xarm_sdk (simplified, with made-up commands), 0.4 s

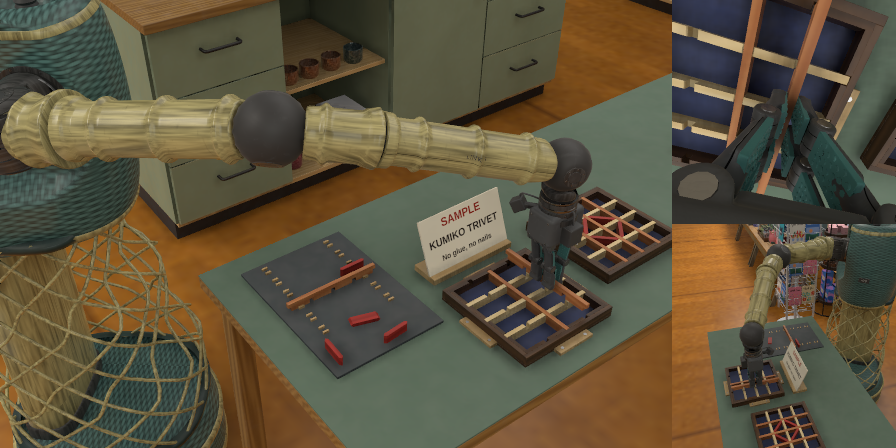R 1022 -285 57, 0 0 -100, 79 62 0, 7. Base. Camera 747 -1397 982, -7 80 -59, 100 7 -3
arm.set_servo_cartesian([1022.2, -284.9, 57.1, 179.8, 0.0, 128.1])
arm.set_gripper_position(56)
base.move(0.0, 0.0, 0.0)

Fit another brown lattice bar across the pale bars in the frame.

arm.set_servo_cartesian([1022.1, -284.0, 54.7, 179.6, 0.1, 128.3])
arm.set_gripper_position(3)
base.move(-0.1, 0.0, 0.0)
